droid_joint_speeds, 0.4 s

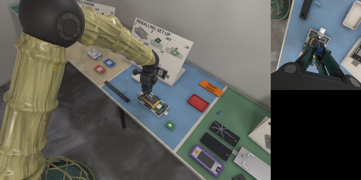R joints 142 4 -12 102 7 -40 81, 736 -365 98, -1 0 -100, 99 -15 -1, 8. Torso joints 546. Base. Camera 218 -550 856, 52 26 -81, 44 -90 -1

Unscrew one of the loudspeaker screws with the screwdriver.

[0.01, 0.13, 0.12, -0.03, -0.27, 0.02, -0.51, 0.95, 0.000, 0.000, 0.000, 0.000]
